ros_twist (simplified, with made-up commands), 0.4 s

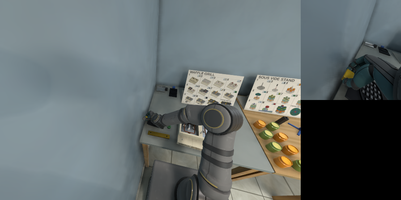R 444 298 51, 0 53 -85, 100 0 0, 22, tips 13 23 104, 20 57 105, 3 57 105. Base. Camera 19 177 695, 69 15 -71, 21 -98 0

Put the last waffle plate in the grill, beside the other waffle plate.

twist: {linear: {x: 0.000, y: 0.000, z: 0.008}, angular: {x: 0.00, y: 0.00, z: 0.00}}
gripper: {position: 0.007}
thumb: {thumb_x: 0.000, thumb_y: 0.000, thumb_z: 0.000}
index: {index_x: 0.000, index_y: 0.000, index_z: 0.000}
middle: {middle_x: 0.000, middle_y: 0.000, middle_z: 0.000}
cmd_vel: {linear: {x: 0.000, y: 0.000}, angular: {z: 0.000}}
